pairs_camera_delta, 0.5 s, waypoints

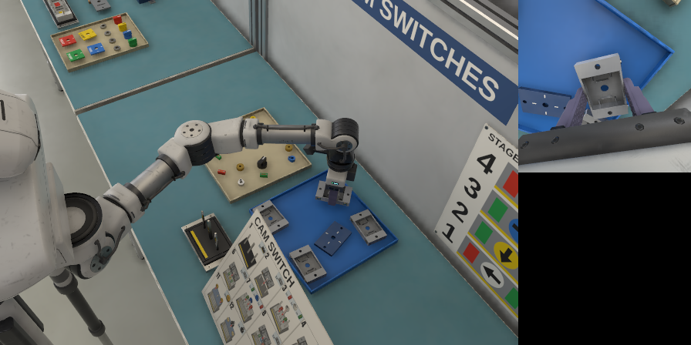R 204 53 1385, 0 63 77, 26 -75 61, 56. Base. Camera 1153, 0 -63 -77

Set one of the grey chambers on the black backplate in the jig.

position x=-161 y=+7 z=-92 rotation rx=+0.0 ry=+13.8 rz=+17.2 grip=-4
